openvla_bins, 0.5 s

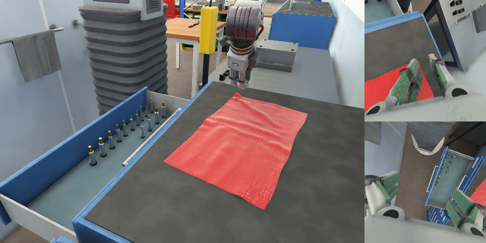R -387 -531 736, -1 85 53, 91 23 -35, 112. L 192 -142 805, 18 44 88, 51 -80 30, 28. Camera 565, 1 -85 -52

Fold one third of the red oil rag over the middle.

128 128 128 128 128 128 255 191 167 83 76 99 157 63
